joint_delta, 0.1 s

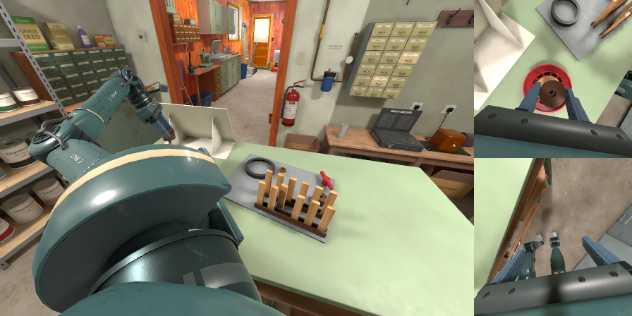R joints 131 42 -125 120 -66 73 -115, 379 -171 1079, 0 0 -100, 0 -100 0, 110. L joints 99 123 -78 64 -78 100 -74, 108 733 1087, 41 -15 -90, -32 -95 1, 47. Torso joints 444. Base. Head 63 35. Camera 70 78 1389, 37 72 -58, 89 -46 0

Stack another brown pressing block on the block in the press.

L506505485505502490498488 B500500500
